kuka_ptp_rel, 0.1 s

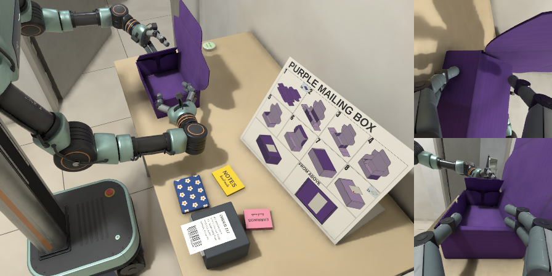R joints 15 0 64 85 -89 -18, 483 -2 889, 0 100 -9, 99 2 12, 72, tips 0 -45 145, 12 44 147, -12 45 147. L joints -4 29 88 102 -57 90, 511 229 886, 53 -79 -31, 12 -29 95, 93, tips 0 51 146, 12 -47 147, -12 -71 147. Torso joints 752. Base. Camera 325 -825 1623, 21 62 -76, 95 -32 -1

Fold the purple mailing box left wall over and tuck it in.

R: GRIP(73.7)
L: GRIP(87.2)
L: SET_thumb({thumb_x 0.0, thumb_y -1.5, thumb_z 0.0})
